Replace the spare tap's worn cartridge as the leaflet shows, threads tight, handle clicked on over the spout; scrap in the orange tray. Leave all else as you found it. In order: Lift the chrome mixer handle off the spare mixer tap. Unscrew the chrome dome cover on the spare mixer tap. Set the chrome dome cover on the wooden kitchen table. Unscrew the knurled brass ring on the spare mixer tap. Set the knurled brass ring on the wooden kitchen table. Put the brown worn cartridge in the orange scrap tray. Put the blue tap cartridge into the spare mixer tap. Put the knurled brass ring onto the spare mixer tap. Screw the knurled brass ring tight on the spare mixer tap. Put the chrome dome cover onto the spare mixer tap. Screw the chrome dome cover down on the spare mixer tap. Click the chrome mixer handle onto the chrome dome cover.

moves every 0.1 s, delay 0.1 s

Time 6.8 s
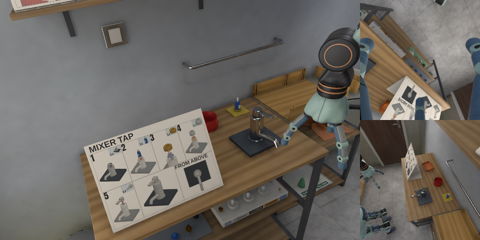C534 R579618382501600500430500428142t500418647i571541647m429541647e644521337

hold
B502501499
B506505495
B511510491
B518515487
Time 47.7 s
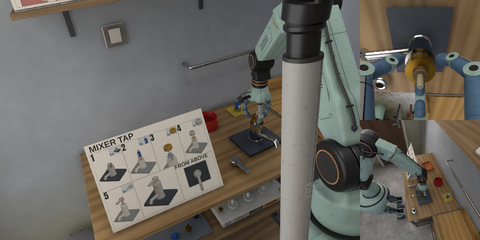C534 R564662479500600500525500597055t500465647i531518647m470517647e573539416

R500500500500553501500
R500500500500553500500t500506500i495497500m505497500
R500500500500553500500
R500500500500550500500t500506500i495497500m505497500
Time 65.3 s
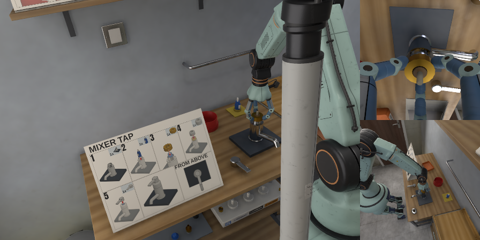C534 R564660479500600500500500400040t500472646i524514646m476515646e574539415

hold
hold
R500488499500503500500
R500477499500506500500
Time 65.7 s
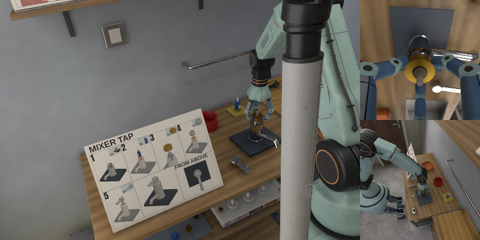C534 R564658479500600500498500400040t500472646i524514646m476515646e574538414

R500472500500507500500
R499473500500507500500
R492477499500508500500
R483482497499510500500
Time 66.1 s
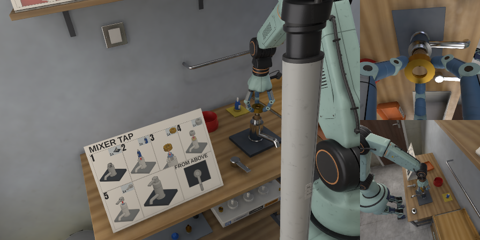C534 R563647479500600501486501401040t500472646i524514646m476515646e574534408

R468494494499512500500
R453505492500513500500
R446512491500514500500
R445514491500515501500
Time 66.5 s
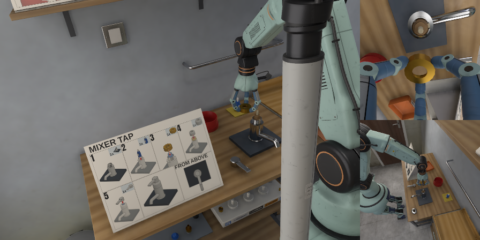C534 R545647475501600500467500406040t500472646i524514646m476515646e568535408

R450522491500516501500
R456532492500517501500
R469543495500517501500
R482551497500517501500
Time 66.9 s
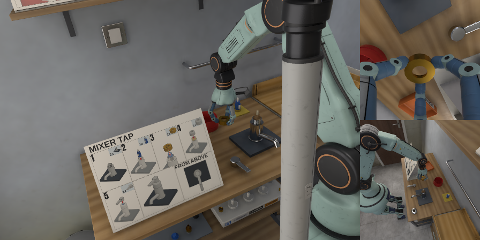C534 R526661471501600500444500417040t500472646i524514646m476515646e558542413

R493553499500515501500
R498552499500513501500
R500543499500510500500
R500531500500507500500
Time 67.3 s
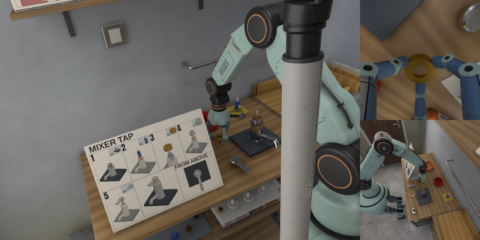C534 R524682471500600499429500429040t500472646i524514646m476515646e552553423

R500523500
R500516500
R500509500
hold
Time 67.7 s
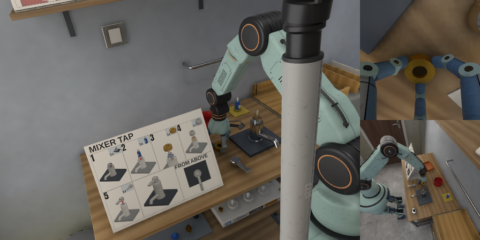C534 R524690470500600499427500431040t500472646i524514646m476515646e550557426

hold
hold
Rt500509497i488493495m513493495
Rt500499500i499500500m501500500
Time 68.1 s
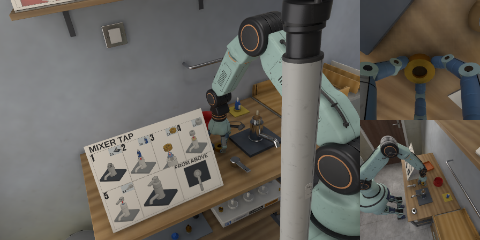C534 R524690470500600500427500431041t500471646i524514646m476515646e550557426

Rt500498500i502501500m498501500
Rt500496500i503502500m497502500
Rt500493500i507504500m494503500
Rt500493500i508504500m493503500
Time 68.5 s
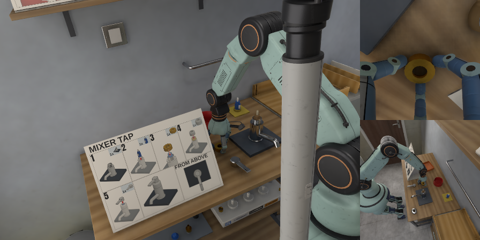C534 R524690471500600500427500431049t500467646i527516646m472517646e550557426

Rt500496500i505503500m495502500
hold
R500491500
R500476500
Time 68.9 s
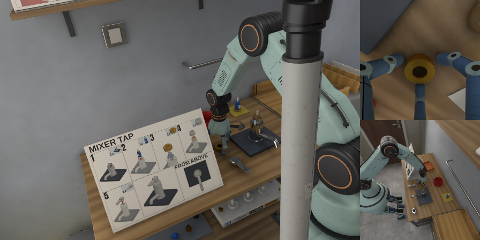C534 R524689471500600500427500431059t500463646i532519646m468519646e550556425

R501461500500504500500t500511500i491494500m510494500
R501450500500511500500
R503445500500516500500t500510500i491494500
R506442501500518500500t500504499i494497498m506496498
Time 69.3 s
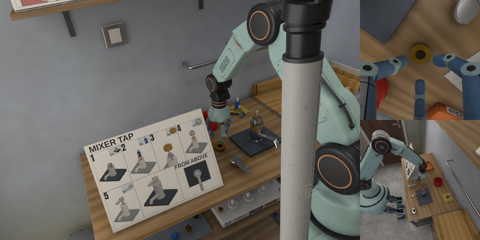C534 R524668471500600500418500442039t500473646i525514646m476514646e555545416

R517447503499520500500t500502500i497499500m502499500
R532455506499522500500t500505499i493496498m507496498
R545469508499521500500t500500501i500500501m500500501
R554479510499520500500t500505499i494496498m506496498
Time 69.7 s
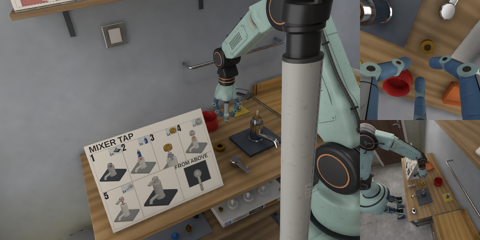C534 R537649473499600500404499471029t500477646i519511645m481511645e565536408

R557487511500519499500t500498501i503502501m497502501
R557490510500518499500
R548497508500516499500i504502502
R530509505500513499500m498501501
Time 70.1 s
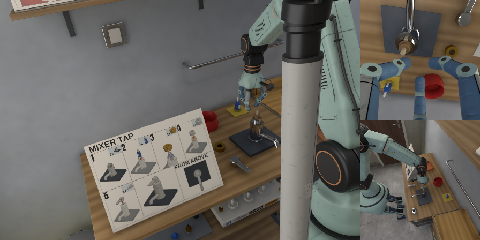C534 R560644478499600500400499497033t500475646i521512646m479512646e574533407

R515513503500509499500
hold
hold
R500500500500500500500
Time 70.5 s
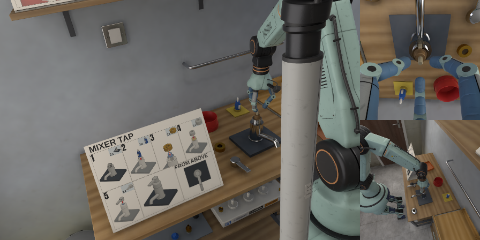C534 R564648479500600500400500505035t500475646i522513647m478513646e575534409

hold
hold
R499512500
R499523500
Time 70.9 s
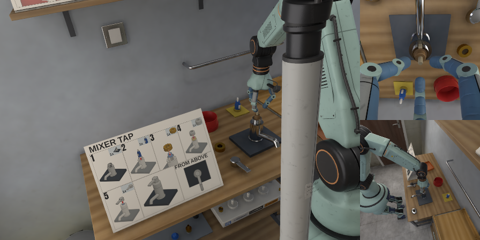C534 R564650479500600500400500506035t500475646i522513647m478513646e575535410

R500526501
R500524501
R500514500
R500505499
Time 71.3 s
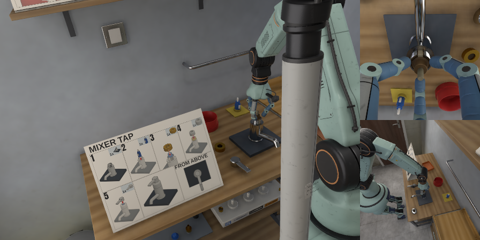C534 R564659479500600500400500506035t500475646i522513647m478513646e574539415

hold
Rt500506500i494497500m505497500
Rt500501499i497499499m502499499
Rt500506498i492496497m507496497
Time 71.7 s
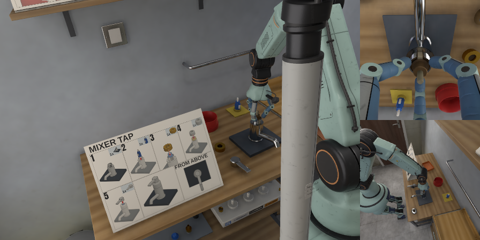C534 R564659479500600500400500506028t500478646i519511647m481511646e574538415

Rt500504500i495497500m504498500
Rt500503501i497498501m502499501
Rt500502502m501499502
Rt500504500i498498500m503498500
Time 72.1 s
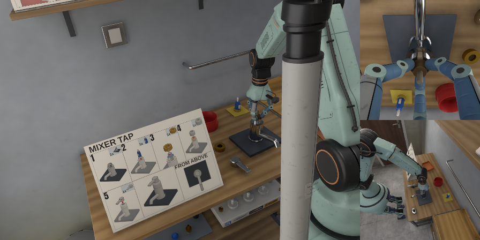C534 R564659479500600500400500506021t500481647i515509647m483510647e574538415

Rt500503499i496497498m504498498
Rt500507496i490494494m509495495
Rt500511494i484491490m515491491
hold
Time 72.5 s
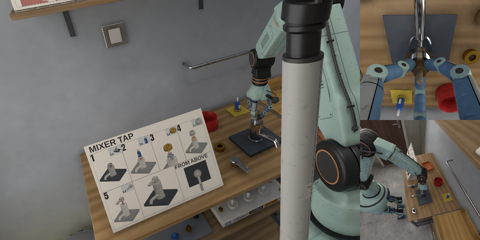C534 R564659479500600500400500506017t500483646i514508646m485508646e574538415

Ri485492492
hold
hold
R500489500
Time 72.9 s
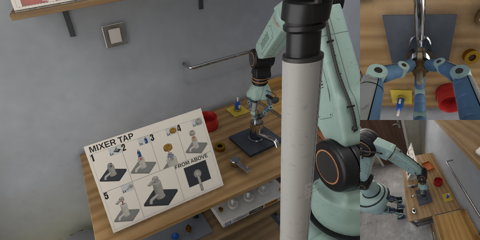C534 R564659479500600500400500506017t500484646i514508646m485508646e574538415

R500478500
R500473500
R500474500
R500473500
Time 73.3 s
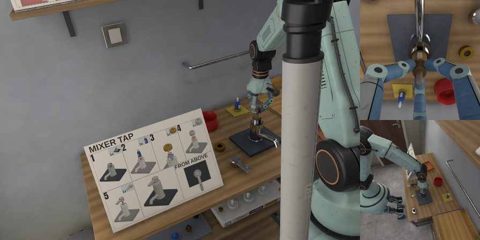C534 R564649479500600500400500506017t500484646i513508646m485508646e575535409

R500473500
R499473500
R495476501499499500500
R481484504500494500500
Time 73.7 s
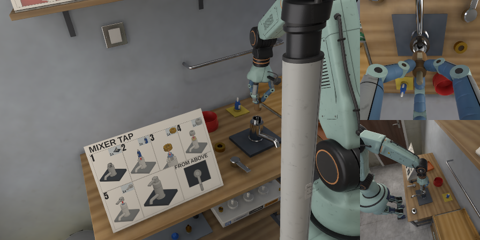C534 R563637479500600500400500505017t500484646i513508646m485508646e575532405

R466494508500490500500
R452502511500486500500
R444506512501484501500
R441507512501483501500
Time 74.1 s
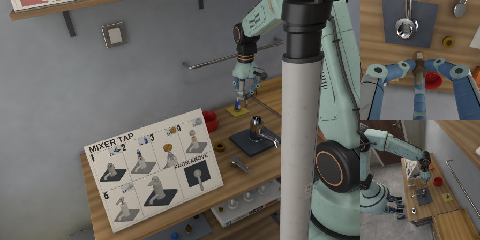C534 R544637483500600501401500485017t500484646i513508646m485508646e568535409

R442507512501483501500
R443508511501483501500
R442510510502483502500
R443512507502483502500
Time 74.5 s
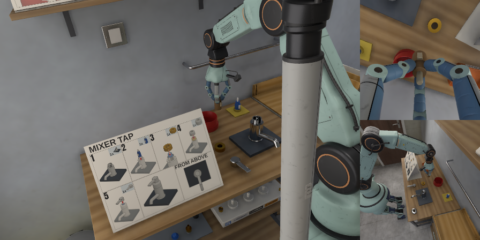C534 R518640487499600502408499460017t500484646i513508646m485508646e557544415

R443514504501483501500
R441517501501483500500i486491492m515493492
R443518498501483500500
R444519496501483501500
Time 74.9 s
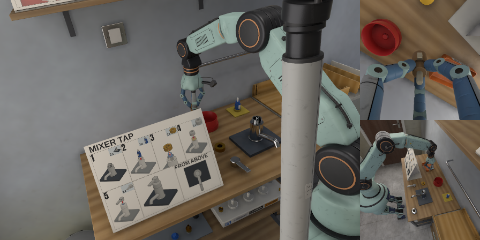C534 R493647487499600502422500438017t500484646i513508646m485508646e543556420

R445518494501484501500
R443514491502483501500
R445510488502483502500
R451516487502482502500
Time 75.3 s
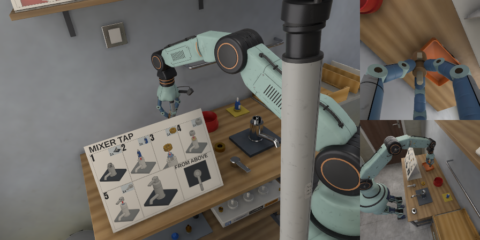C534 R468654482497600503440501420017t500484646i514508646m485508646e530569420

R462526490502482501500
R480531495502488501500
R494531498501494501500
R500519500
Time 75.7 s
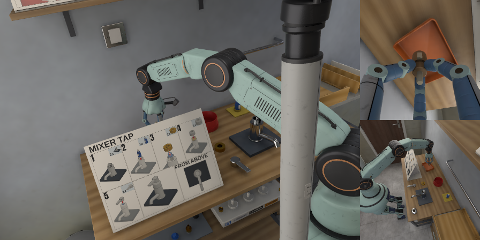C534 R458666479496600504456502410017t500484646i514508646m485508646e523579420

hold
R500500500
hold
R500503500
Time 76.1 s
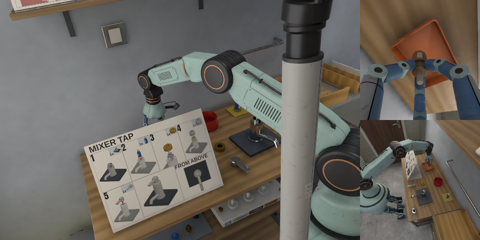C534 R458668479495600504456502410017t500484646i514508646m485508646e523579420

R500516500
R500528500
R500528500
R500523500t500508496i489494494m511495494
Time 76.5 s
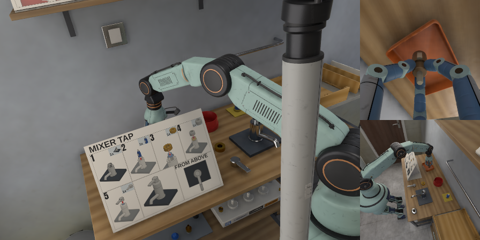C534 R458677479495600504456502410017t500484646i514508646m485508646e522584422

R500511500t500503499i496498498m504498498
R501503500t500499500i501500500m499500500
Rt500497500i503501500m497501500
R500500500t500495500i504502500m496502500
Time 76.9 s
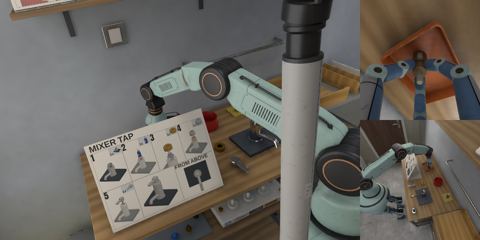C534 R458680479495600504456502410020t500482646i515509646m484509646e521585422

Rt500493500i507504500m494504500
hold
Rm497502501
hold
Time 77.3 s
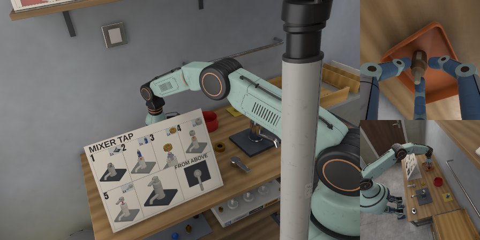C534 R458680479495600504456502410034t500475646i521512646m478513646e521585422

hold
R500482500
R502464501
R511454504501503500500
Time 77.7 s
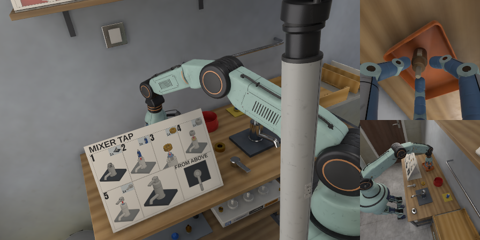C534 R458672479495600505456502410035t500475646i522512646m478513647e523581421

R522456509501507501500
R538469516501512501500
R551486521502516501500
R555495523502518501500
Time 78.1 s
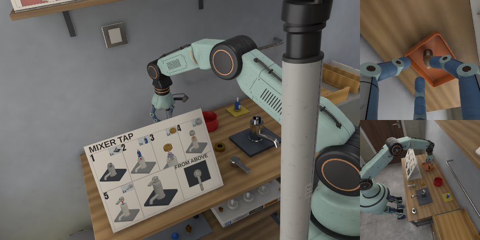C534 R473659486494599508442503419035t500475646i522512646m478513647e533566421

R556496524502518502500
R555498525502518502500
R554500526502518502500
R553503527502517502500
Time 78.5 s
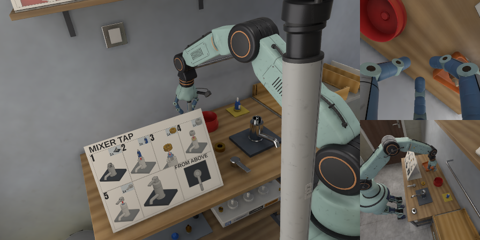C534 R497658498493599513422503438035t500475646i522512646m478513647e545559424

R553504529502518502500
R551506530501518502500
R550507531501517503500
R551508532502517503500
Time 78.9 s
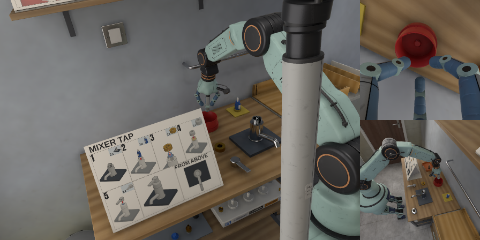C534 R519661512493598516408500461035t500475646i522512646m478513647e555560430

R551507532502518503500
R550507532502518503500
R549508531501517503500
R544509530501515503500
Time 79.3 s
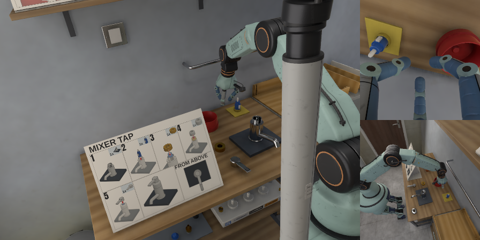C534 R541664527493598520401495487035t500475646i522512646m478513647e564566438

R538509530501514503500
R530508527500512502500
R524507523500510502500
R513504513500506501500
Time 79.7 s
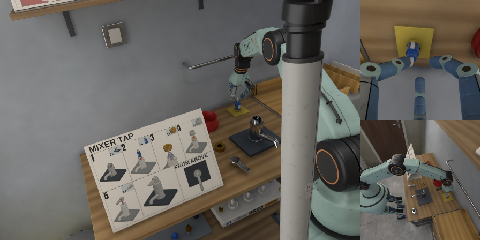C534 R555668539493598521401491506035t500475646i522512646m478513647e571577445

hold
R500500500501500500500
hold
hold
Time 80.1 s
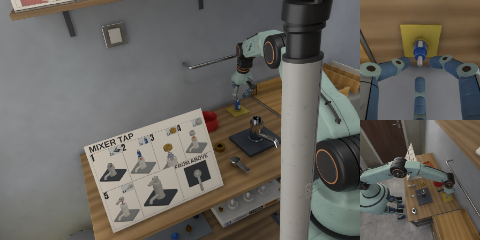C534 R556668540493597521401491507035t500475646i522512646m478513647e571577446

R498506505500501500500
R497512509
R498517506500501500500
R499519502
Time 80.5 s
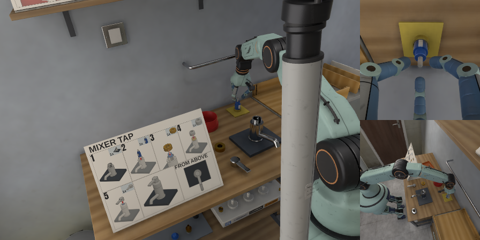C534 R555673543493597521401491509035t500475646i522512646m478513647e571583448

R500519500
R500517500
R500510500
hold
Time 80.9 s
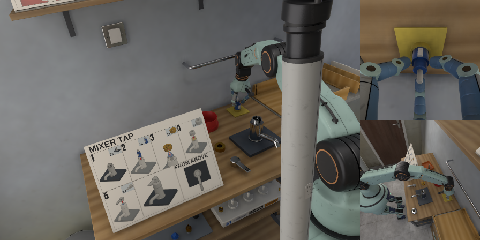C534 R555679543493597521401491509035t500475646i522512646m478513647e571587449

R500500500
Rt500505501i496498501m505497500
Rt500510501i491495501
Ri491495500
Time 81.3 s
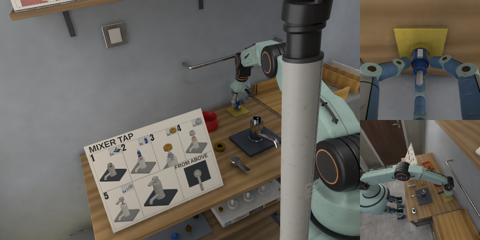C534 R555679543493597522401491509028t500479647i519511647m481511647e571587449

Ri494497500m505497500
Rt500502499i498498499m503498500
Rt500506497i493495496m506496497
Rt500509495i489493494m509495495
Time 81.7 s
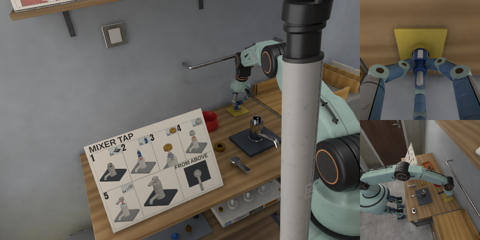C534 R555679543493597522401491509020t500483647i515509647m484509647e571587449

Rt500509496i490494495
Rt500509496i490494495
Rt500510496i488492494m510494495
hold
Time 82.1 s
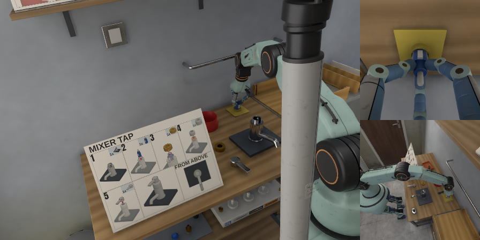C534 R555679542493597521401491509018t500484646i514509647m485509646e571587449

R500498500
R500486500
R500471497
R502460487498500500500t500509496i489492494m509494495
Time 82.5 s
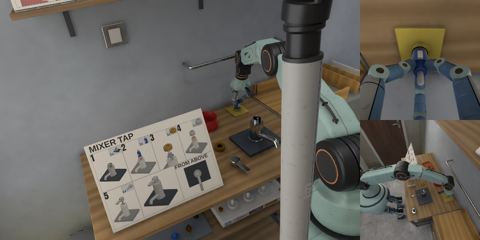C534 R555673542493597522401491509017t500484647i514509647m485509646e571582447

R503456477497499499500
R504457469496499499500
R504462463496499499500i488492493m510494495
R505467456495499498500t500511495i487491492m511493494
